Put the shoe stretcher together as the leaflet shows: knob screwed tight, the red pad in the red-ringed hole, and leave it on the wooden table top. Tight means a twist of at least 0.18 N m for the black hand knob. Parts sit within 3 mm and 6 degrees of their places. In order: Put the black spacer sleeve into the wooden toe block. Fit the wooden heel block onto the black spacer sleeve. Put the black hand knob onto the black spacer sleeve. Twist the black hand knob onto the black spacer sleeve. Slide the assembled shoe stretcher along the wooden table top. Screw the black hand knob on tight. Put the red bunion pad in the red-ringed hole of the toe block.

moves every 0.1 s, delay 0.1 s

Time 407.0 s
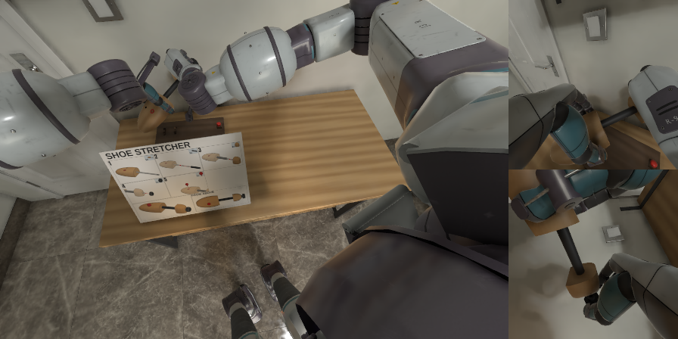C563 R444614409514549586420454539015t524534653i523582654m509556578e566559369 L417624373521592533584500445073t521490654i529398655m505396655e354556254

R496501495501499499500
R497501495
R497501495
R497501495
R498501496t500512497i501489497
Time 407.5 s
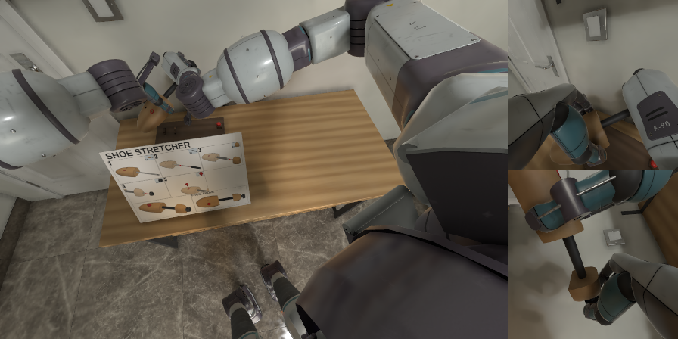C563 R442614407514548587419455538015t523533654i523582654m509556578e564560369 L417624373521592533584500445073t520490653i529398655m505395655e354556254

Rt501514497i502486497
Rt502517496i502484496
R499500498t503519495i503482495
Rt503521494i503480494
R500500499t504524493i504478493
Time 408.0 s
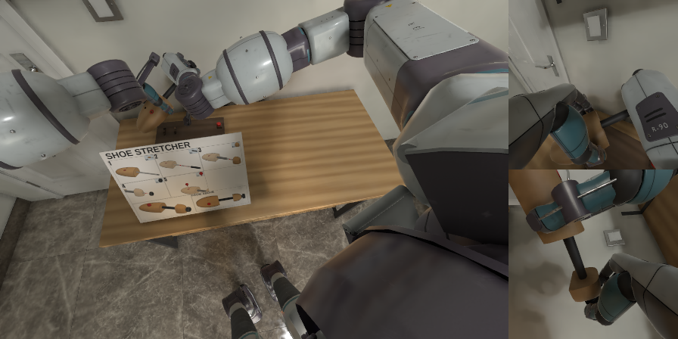C563 R442614406514548587419455538014t521534653i523582655m509556578e563560369 L417624373521592533584500446073t520490653i529398655m505395655e354556253

R501499500
R502499502t504523493
R504498505e502495500
R505498506t503517496i502483495
R504498506t502510498i501490497
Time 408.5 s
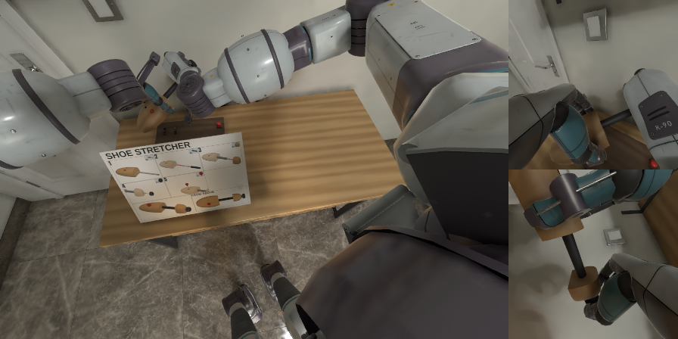C563 R443614408514548587419455538014t523534653i524582655m509556578e564559369 L417624373521592533584500445073t520490653i529398655m505395655e354556254

R502500503i500490497
hold
Ri501490498
hold
hold
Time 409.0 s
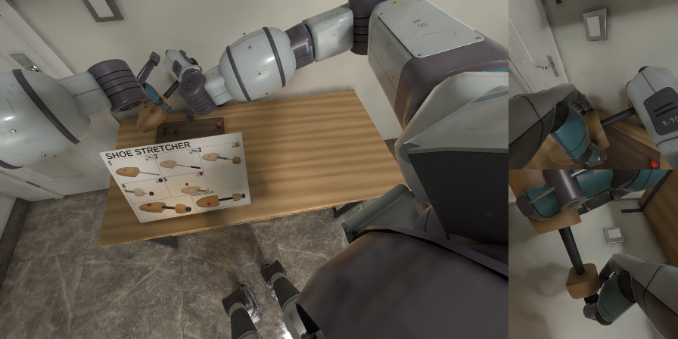C563 R444614409514548587419455538015t524534654i523582654m509556578e565558369 L417624373521592533584500445073t520490653i529398655m505395655e354556254

R501500499500501500500
R500501498501502500500
R499501496501503500500
R498501495
R497501495501501500500
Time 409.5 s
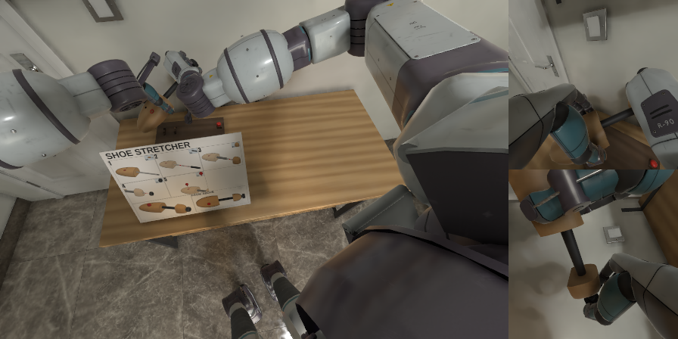C563 R444614408516547587421454540015t524534653i523582655m509556578e564559369 L417624373521592533584500445073t520490653i529398655m505395655e354556254

R497501495t500510498
R498501495
R498500496
R498501496
Rt502513497i502487497
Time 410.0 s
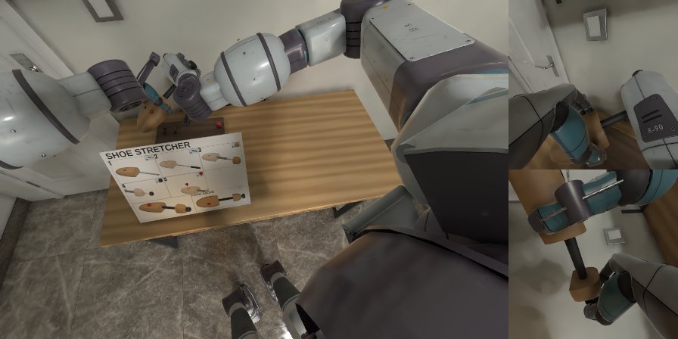C563 R442615406517546587421454540015t522533654i523582655m509556578e562561369 L417624373521592533584500445073t520490653i529398655m505395655e354556254

Rt502516496i502485496 Lt505460493i501525496
Rt503518495i503483495
Rt503520494i503481494
Rt504524493i504478493
R500499500
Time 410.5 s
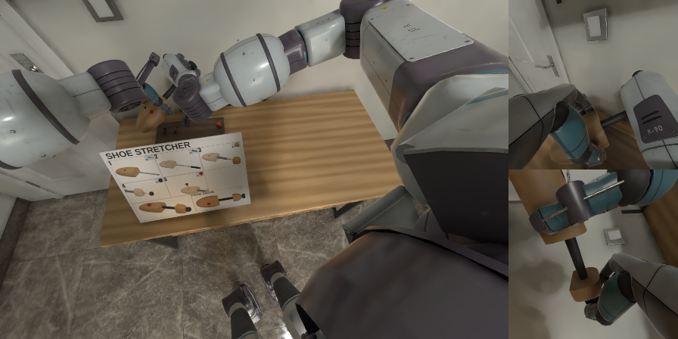C563 R442615406517546587421454540014t522534653i523582654m509556578e562561369 L417625373521592533584500445073t519490653i530398655m505395655e354556253

R501499502t504523493 Lt506460494m500516497
R503498505
R504498506t503521494i502480494
R505498505t502513497i501486496
R503499503t501510498i501490498e501496501
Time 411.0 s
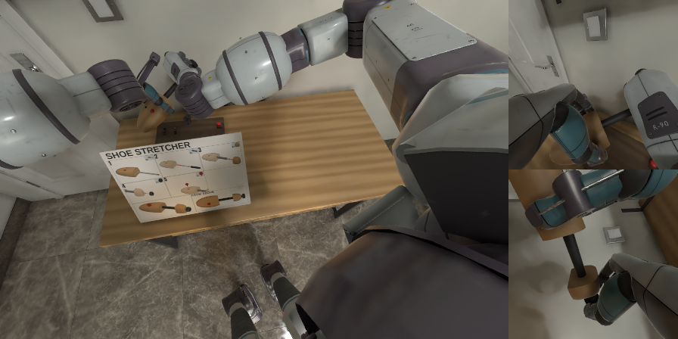C563 R444614408517546587421454540014t523534653i523582655m509556578e563560369 L417624373521592533584500445073t522490654i530398655m505396655e354556254

hold
hold
R500499500
hold
hold
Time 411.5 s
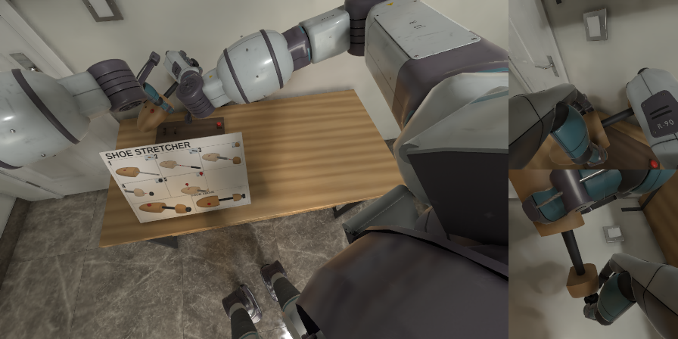C563 R444614408517546587421454540015t523534653i523582655m509556578e564559369 L417624373521592533584500445073t522490654i530398655m505396655e355556254

hold
R500501500499500501500
R499502500497499501500
R498502500497498501500
R498501500498498501500
R499500499
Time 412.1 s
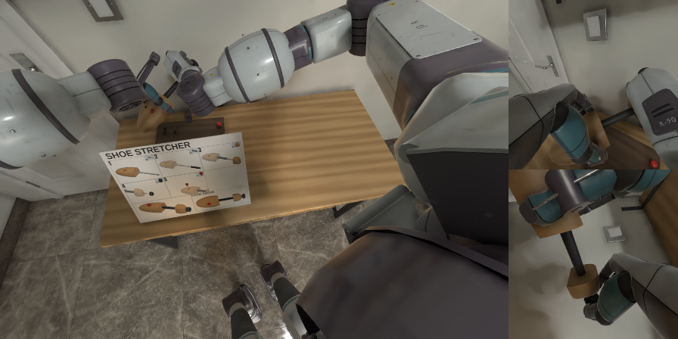C563 R444615408515549586421454540015t523534653i523582655m509556578e565559369 L417624373521592533584500445073t522490654i530398655m505396655e354556254

R499500498
hold
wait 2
R500500499
R499500498
R499500497
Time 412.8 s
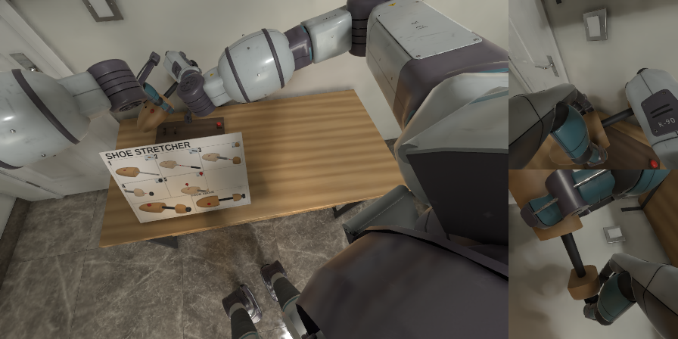C563 R443615408514550586421454540015t523534653i523582655m509556578e565559369 L417624373521592533584500445073t522490654i530398655m505396655e354556254

R498500497
R498500497500499500500 Lt502460493m501515497
R498501496
R498501496
R498501496
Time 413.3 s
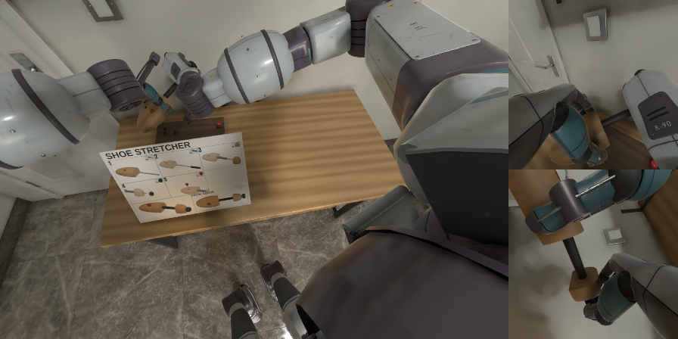C563 R442615406513550586420454539015t523533654i523582655m509556578e564560369 L417624373521592533584500446073t521490653i530398655m505396655e354556254

R498500498
Rt500511497i501490497
hold
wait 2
R500499499
R500500498t500508498i501492498
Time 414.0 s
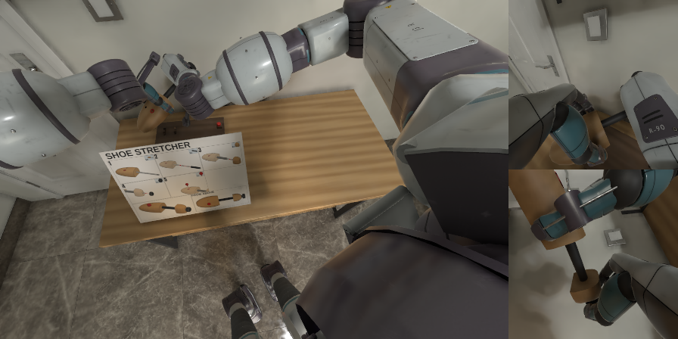C563 R442615405513550586420454539015t523533653i523582654m509556578e563560369 L417624373521592533584500446073t522490653i530398655m505396655e354556254

R500499498t500503500i500497500
R500499498499499500500t500499500i500501500
R501498499496498502500
R502499502491496505500i500501500e517492499
R504498505484492509500t501500500i500501500
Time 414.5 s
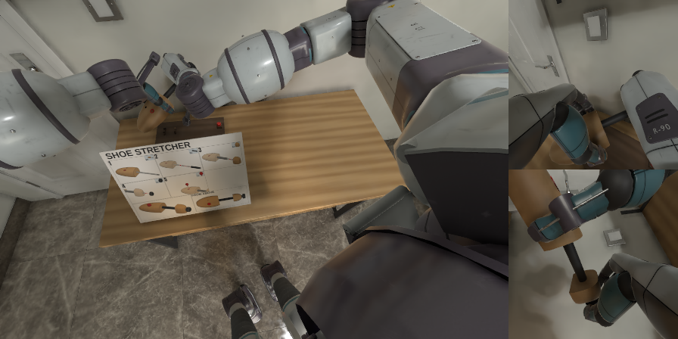C563 R442615405511553584420454539018t522531653i523583655m509556578e565560369 L417624373521592533584500446073t521490653i530398655m505396655e355556254

R507497508477488512500t501498500i500503500
R508497508472486515500t500493500i499507500m500499504e551485490 L499500499500502500500
R508497507470486517500t499488500i499509500m500498508e549484489 L497500498501503500500
R505496504470487518500t498490499i499507500m500498509e542487489 L492501497501505499500
R504498499470488518500t498496500m500500509e534491490 L487504495502507497500
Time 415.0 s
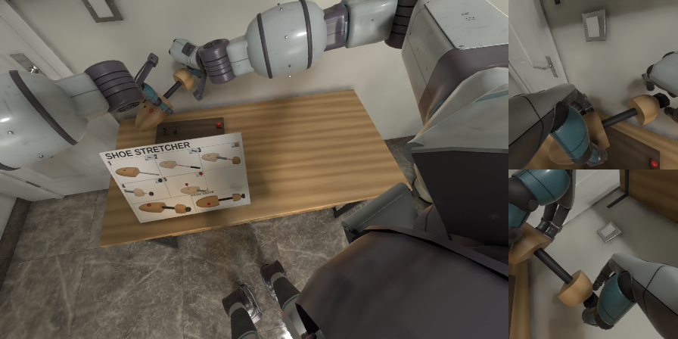C563 R443616407482582554422454543030t522522654i522592655m509554584e584554366 L416625373522592533582501443073t521490653i531399655m505396655e354556253

R501496493471490518500t499501500 L481505495503510496500
R499496488472493518500m500501504 L477506493503513496500
R497498482474497518500 L474508492504515495500
R496500479477500517500 L472509492504516494500e486497462
R494501478481501515500 L473509492504516494500e489494467
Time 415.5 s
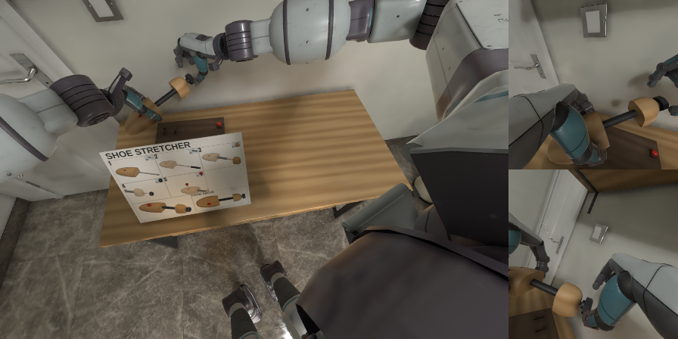C563 R442615399452587509430455556032t521521653i522594655m509555592e596552362 L407629369535589530569498427072t521490653i531399655m505396655e348557239

R493501478485501514500 L475505494504515495500e491491474
R494502478487501513500 L478507494504514495500e493491480
R494505478488502513500 L479508494504513495500e494489486
R492502479489502514500 L479506494504513495500e496484491
R492503478490502514500 L480505495503513495500
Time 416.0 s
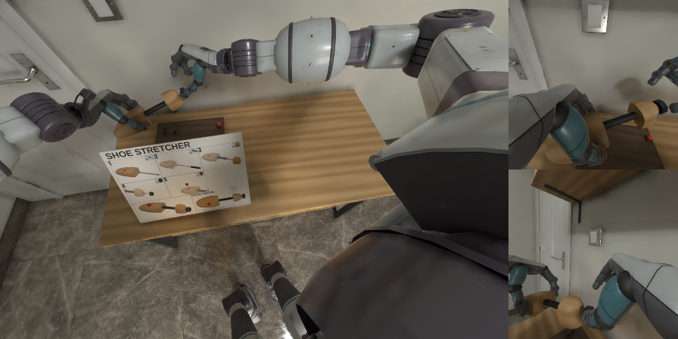C563 R437615387433573490442457569032t521522653i522594655m509555592e601567357 L396633366549584525548498412072t521490653i531399655m505396654e344553227

R492502480492502513500e502543483 L483505496503511496500e499481502
R493504483493502511500 L484504497502508497500e500492500
R492504484494501510500 L486504497502507497500
R491503482494501511500 L485502498502508497500t505461493m501516497
R489505479493501513500 L484506496502510497500
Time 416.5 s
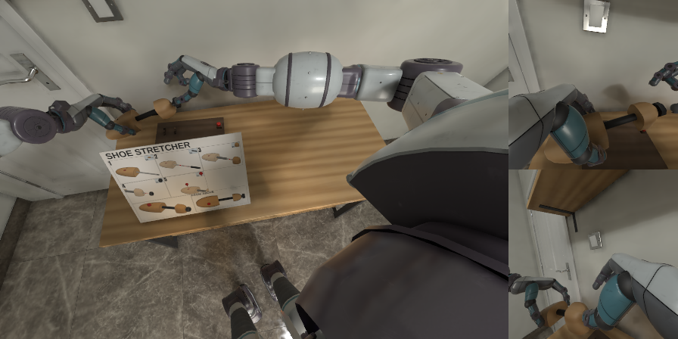C563 R433615378420557483453456577032t521522653i522594655m509555592e601587349 L388636364557580519532500405072t520490653i531400655m505396654e343548226

R490505481494501512500 L485505496503509497500
R493503486496501509500 L488501497503507497500e502533488
R496500492498501506500 L494499498e502520493
hold
hold
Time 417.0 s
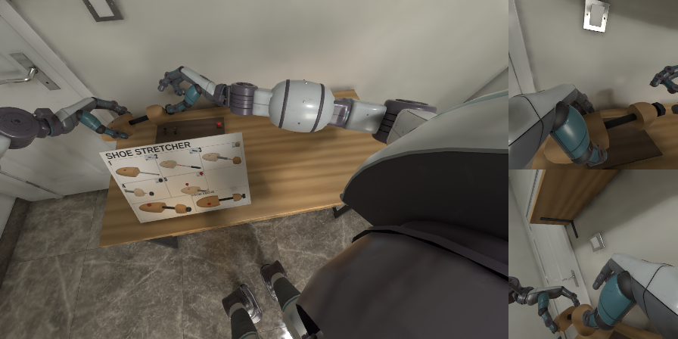C563 R429616371412543480460456581032t521522653i522594655m509555592e600607338 L383638362562577514521501402071t522490653i531400655m506396654e344563221

hold
hold
hold
hold
L500498500
R500499500
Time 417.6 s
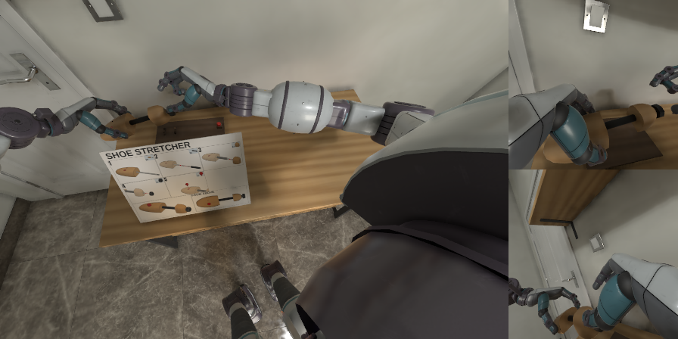C563 R429616371412542480461456581032t521522653i522594655m509555592e599608337 L383638362562577514521501402071t522489653i531400655m506396654e344564220

hold
hold
R500500499
hold
hold
R501499500 L500503502500501500500
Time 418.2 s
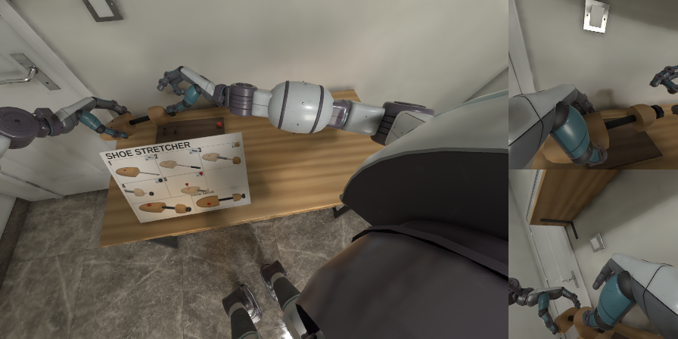C563 R429616371412542480461456581032t521522653i522594655m509555592e599608337 L383638362562577514521501402071t522489653i531400655m506396654e344564221

R502499500 L500507504500502500500
R504498501 L500515508500504501500
R506498502 L499520512501505503500
R508497502 L499526515500506504500
R508496502 L499530517500507504500
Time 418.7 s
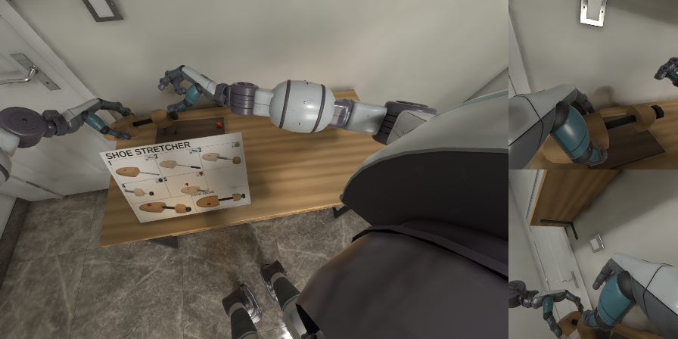C563 R430615371412542480461456581032t521522653i522594655m509555592e600607337 L383643365561578511516502401071t522489653i531400655m506396654e346569225

R508495502 L499532518501507504500e515521528
R507496501 L499534517501507505500
R506497501 L499533515501507505500
R504499500 L500535511500507505500
R502500500 L500534509500507504500
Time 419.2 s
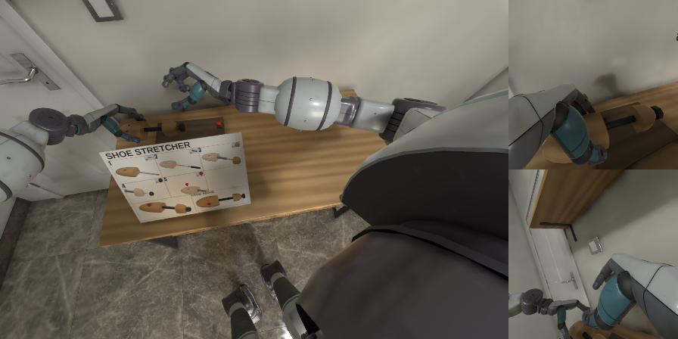C563 R434613372412542480461456581032t521522653i522594655m509555592e603605337 L382660373556583504502503400071t522489653i531400655m506396654e354581238

L500532508501507504500
L500529506501505504500e515515518
L501525504500504503500e512511514
L500517503500502502500e509507510
L500514501500501501500
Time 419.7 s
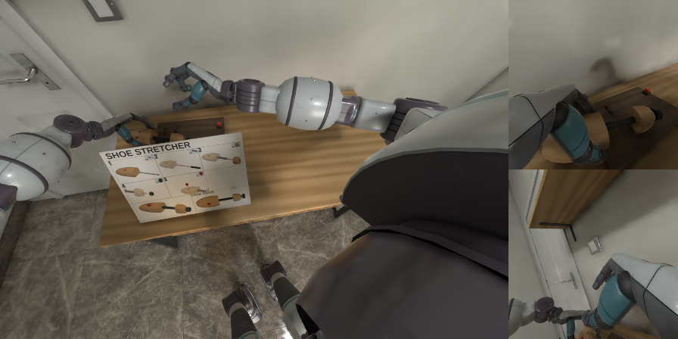C563 R434613372412542480461456581032t521522653i522594655m509555592e604605337 L382676377550587498491503400071t522489653i531400655m506396654e363590248

L500508501
L500506500
L501505499500500501500
hold
L500501500
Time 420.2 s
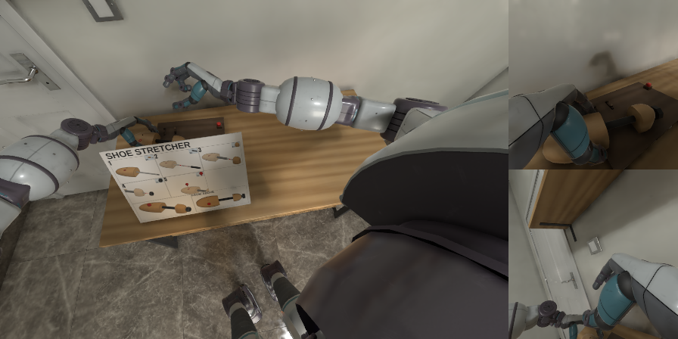C563 R434613372412542480461456581032t521522653i522594655m509555592e604605337 L382681377549587498490503401071t522489653i531400655m506396654e365593250

Lt502462493i498524496
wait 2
R500499500
L500499500
hold
R500500500
Lt501461493
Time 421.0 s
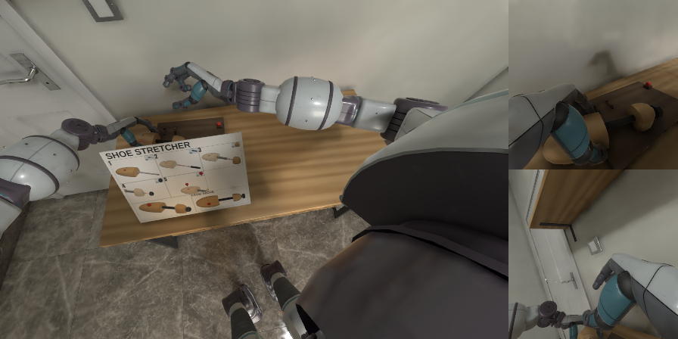C563 R434613372412542480461456581032t521522653i522594655m509555592e604605337 L382681377549587498490503401071t522489653i529400654m506396654e365593250

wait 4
Lt501464495i500522497m501514498
L500500500t500482499i500511499m500507499
Lt500501500i499500500m500501500
Li500499500m500499500
Li500499500
Lt500499500i500499500m500499500
Lt500501500i500499500m500498500
Lt500504500i500495500m500495500
Lt500507500i500490500m500491500
Lt500505500m500493500
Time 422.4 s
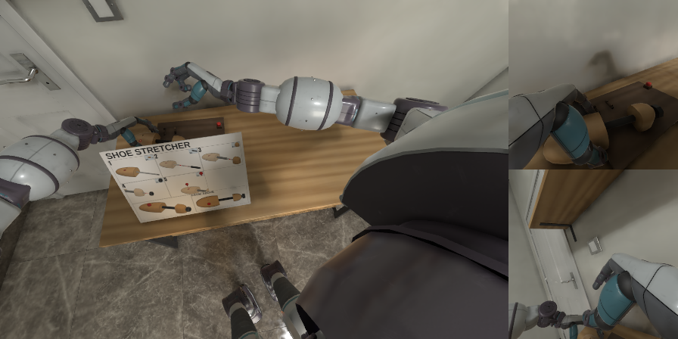C563 R434613372412542480461456581032t521522653i522594655m509555592e604605337 L382682377549587498490503401078t522493653i530396655m506393655e365593250

Lt500501500i500496500m500497500
L500500500500500502500m500501500
L500501500500500504500m500502500
L501501499500499508500
L501501499499499512500t500499500
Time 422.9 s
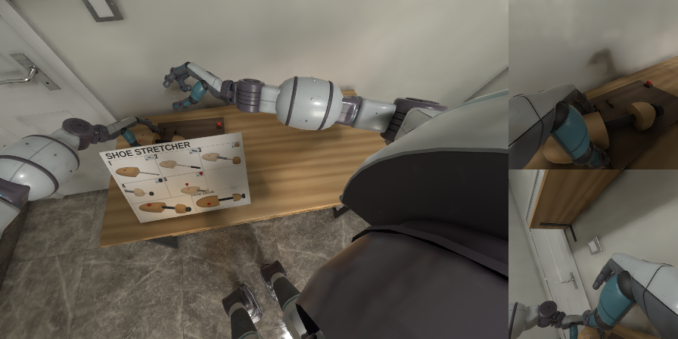C563 R434613372412542480461456581032t521522653i522594655m509555592e604605337 L382682377546589498490503401088t522497653i530388655m506387655e365592250

L501501499499499514500
L502501500499500514500
L503502499499500513500
L502501500499500510500e495476509
L501501500500500506500t500496500i500504500m500504500
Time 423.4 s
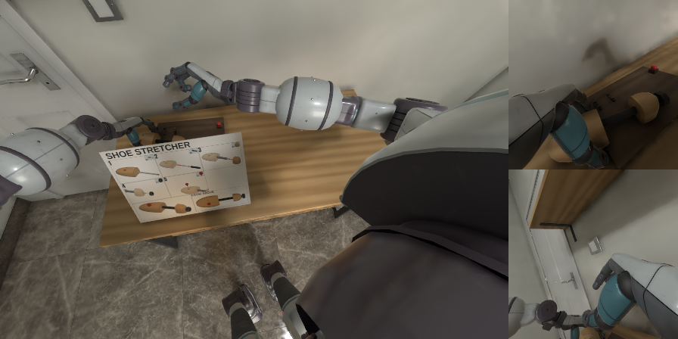C563 R434613372412542480461456581032t521522653i522594655m509555592e604605337 L382683377526597497491499400087t522496653i530388655m506388655e360582251

Lt500493500i500507500m500507500
Lt500490500i500510500m500510500
Lt500489500i500510500m500499500
Lt500493500i500504500m500502499
L500500499t501478499i500512500m500507499
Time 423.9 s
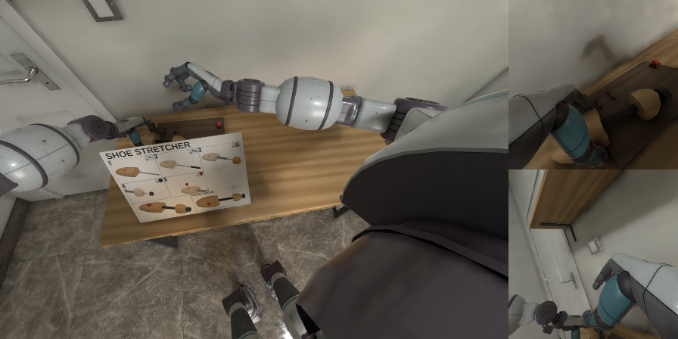C563 R434613372412542480461456581032t521522653i522594655m509555592e604605337 L382684377521598497491499400077t522491653i530395655m506391655e360578253

Lt502464495i500522498m501514498
Lt502461494i500525497m501514498
Lt502460493i500527496m501516498
Lm500516498
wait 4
L500501500
hold
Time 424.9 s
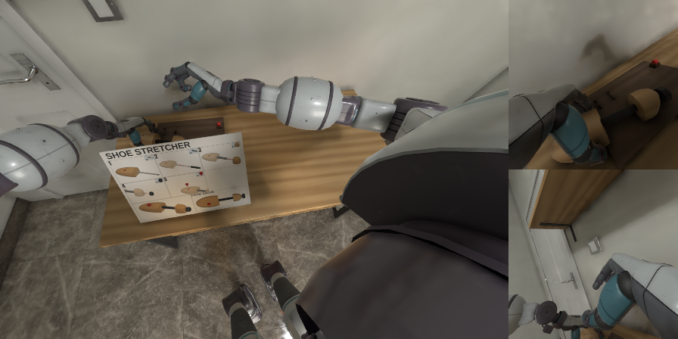C563 R434613372412542480461456581032t521522653i522594655m509555592e604605337 L381684376520598496491498400074t522489654i530396655m506393654e360578253

hold
L500498500
L500494500
L500488500
L500481499500499499500
L500475497500498497500
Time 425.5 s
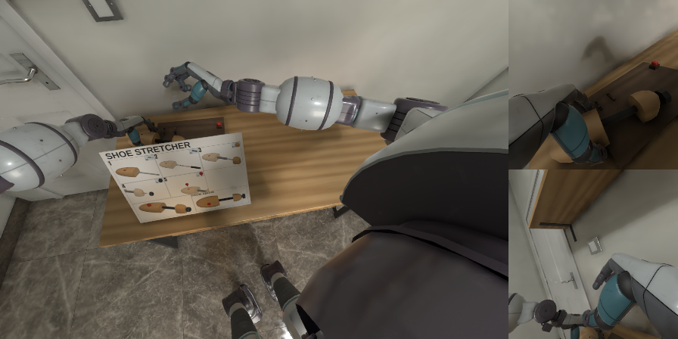C563 R434613372412542480461456581032t521522653i522594655m509555592e604605337 L382681376520598497491498400074t522489654i530396655m506393654e359576252

L499472495500497496500
L498469493501496493500e488487485
L498469491501495490500e488489481
L498470490501494489500
L499471488500493488500
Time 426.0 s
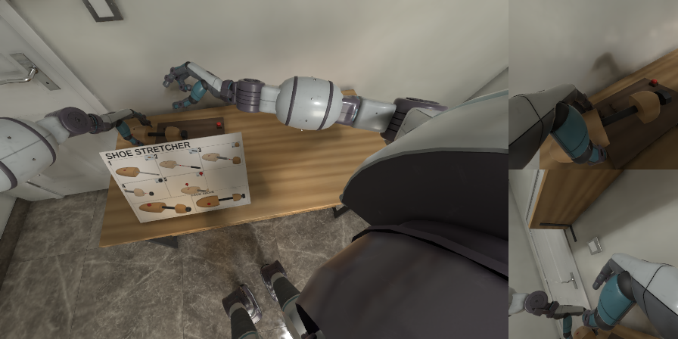C563 R434613372412542480461456581032t521522653i522594655m509555592e604605337 L381667373531595500498500400074t521489654i530396655m506393654e354570246

L499471488500493488500
L499470488501493488500
R500500500 L499471488501493488500
L499472488501493488500e491496477
R498502500 L499472488501494488500t504460493i499525497e492495478
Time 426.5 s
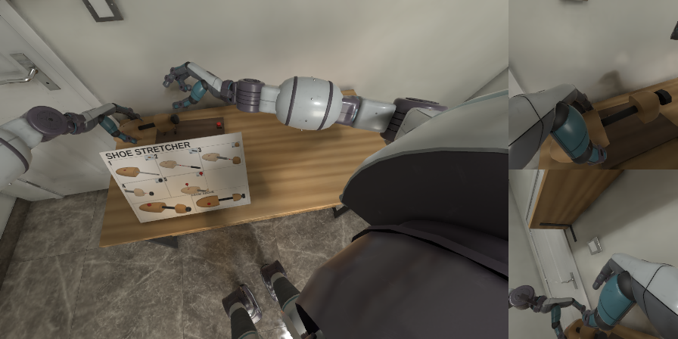C563 R434613372412542480461456581032t521522653i522594655m509555592e604605337 L382653368549587506511501401074t521489654i530396655m506393654e348567233

R497503500 L498473489501494489500
R496504500500500499500 L499477490500495490500
R496505499 L500482492500496492500
R497503500 L500487495500497494500
R498503500 L500490497500498496500
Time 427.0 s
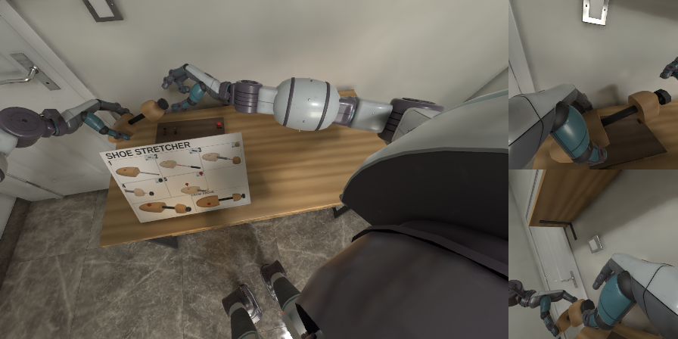C563 R432615372412543480460456581032t521522653i522594655m509555592e602605337 L382641363561578512521499402074t521489654i530396655m505393654e345565224

R499501501 L500495498500499497500
hold
hold
hold
R500499500511495502500
